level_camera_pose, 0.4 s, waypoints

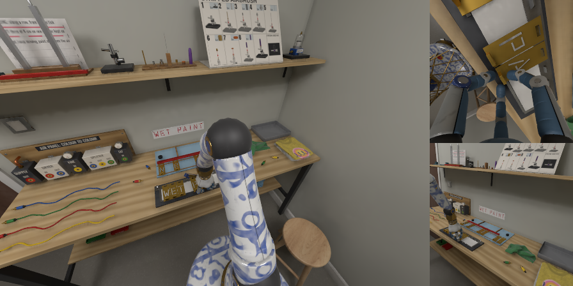R -54 695 479, -5 98 21, 59 -14 80, 22, tips 0 -20 146, 18 10 147, -16 8 146. Base. Camera 1577, 0 62 78, 100 0 0
R486674370495598521559486580022t500500500i500500500m500500500 B500500500

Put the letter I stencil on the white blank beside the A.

R486672370495598521559486580025t500499501i501501500m498502501
